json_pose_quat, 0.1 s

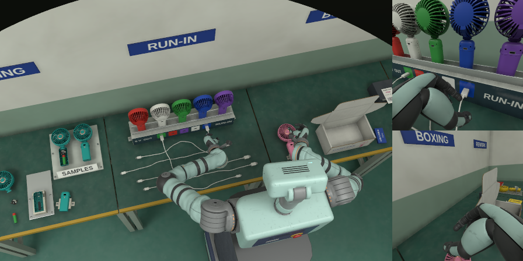R 392 -248 255, 75 25 -62, 31 -95 -1, 14, tips 13 21 105, 13 58 105, 6 37 62. L 489 98 93, 48 -49 -73, -72 -69 0, 13, tips 12 -21 104, 13 -58 106, 6 -37 62. Base. Camera -228 397 1894, 39 -11 -91, -23 -97 2
{"right": {"position": [0.392, -0.248, 0.255], "rotation": [0.072, -0.888, -0.141, -0.431], "gripper": 0.014, "thumb": [0.013, 0.021, 0.105], "index": [0.013, 0.058, 0.105], "middle": [0.006, 0.037, 0.062]}, "left": {"position": [0.489, 0.098, 0.093], "rotation": [0.143, 0.856, -0.364, 0.339], "gripper": 0.013, "thumb": [0.012, -0.021, 0.104], "index": [0.013, -0.058, 0.106], "middle": [0.006, -0.037, 0.062]}, "base": [0.000, 0.000, 0.000]}

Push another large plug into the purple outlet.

{"right": {"middle": [0.006, 0.037, 0.061]}, "left": {"position": [0.482, 0.096, 0.088], "rotation": [0.175, 0.824, -0.423, 0.333], "thumb": [0.012, -0.020, 0.104]}}
